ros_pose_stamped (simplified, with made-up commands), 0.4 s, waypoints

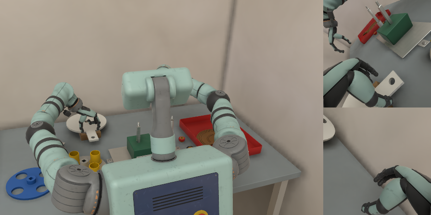R 751 -195 122, 0 0 -100, 100 4 0, 52, tips 13 7 104, 20 71 105, 5 72 105. L 671 110 73, 0 0 -100, -2 100 0, 36, tips 13 -6 104, 12 -72 105, 6 -37 62. Base. Camera -561 295 812, 82 -34 -45, -36 -93 5
right_pose: {position: {x: 0.7512, y: -0.1952, z: 0.1217}, orientation: {x: -0.693, y: -0.721, z: 0.001, w: 0.001}}
right_gripper: {position: 0.0519}
right_thumb: {thumb_x: 0.0128, thumb_y: 0.0070, thumb_z: 0.1045}
right_index: {index_x: 0.0205, index_y: 0.0711, index_z: 0.1051}
right_middle: {middle_x: 0.0051, middle_y: 0.0720, middle_z: 0.1050}
left_pose: {position: {x: 0.6714, y: 0.1100, z: 0.0727}, orientation: {x: 0.012, y: -1.000, z: 0.001, w: 0.002}}
left_gripper: {position: 0.0361}
left_thumb: {thumb_x: 0.0129, thumb_y: -0.0061, thumb_z: 0.1043}
left_index: {index_x: 0.0123, index_y: -0.0724, index_z: 0.1052}
left_middle: {middle_x: 0.0055, middle_y: -0.0370, middle_z: 0.0619}
base: {forward: 0.0000, left: 0.0000, turn_left: 0.000}

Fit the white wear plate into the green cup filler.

right_pose: {position: {x: 0.7519, y: -0.1994, z: 0.1201}, orientation: {x: -0.692, y: -0.722, z: -0.001, w: 0.004}}
right_thumb: {thumb_x: 0.0126, thumb_y: 0.0065, thumb_z: 0.1045}
right_index: {index_x: 0.0204, index_y: 0.0721, index_z: 0.1051}
right_middle: {middle_x: 0.0053, middle_y: 0.0722, middle_z: 0.1050}
left_pose: {position: {x: 0.6719, y: 0.1062, z: 0.0725}, orientation: {x: 0.011, y: -1.000, z: -0.003, w: 0.002}}
left_gripper: {position: 0.0364}
left_thumb: {thumb_x: 0.0122, thumb_y: -0.0067, thumb_z: 0.1043}
left_index: {index_x: 0.0123, index_y: -0.0721, index_z: 0.1051}
left_middle: {middle_x: 0.0055, middle_y: -0.0368, middle_z: 0.0614}
base: {forward: -0.0005, left: -0.0015, turn_left: -0.001}
